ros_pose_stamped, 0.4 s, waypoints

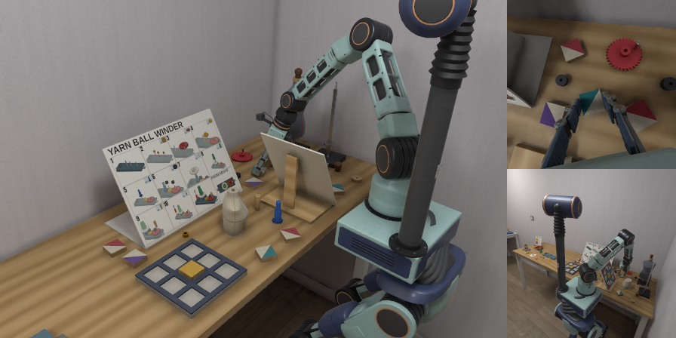R 586 -91 31, 33 18 -93, 47 -88 0, 48. Base. Camera -394 1052 832, 58 -66 -48, -74 -67 3
pose: {position: {x: 0.5860, y: -0.0912, z: 0.0307}, orientation: {x: -0.952, y: -0.238, z: -0.186, w: 0.049}}
gripper: {position: 0.0481}
base: {forward: 0.0000, left: 0.0000, turn_left: 0.000}

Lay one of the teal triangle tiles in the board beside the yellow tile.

pose: {position: {x: 0.5861, y: -0.0913, z: 0.0348}, orientation: {x: -0.952, y: -0.238, z: -0.187, w: 0.049}}
gripper: {position: 0.0378}
base: {forward: 0.0000, left: -0.0002, turn_left: 0.000}
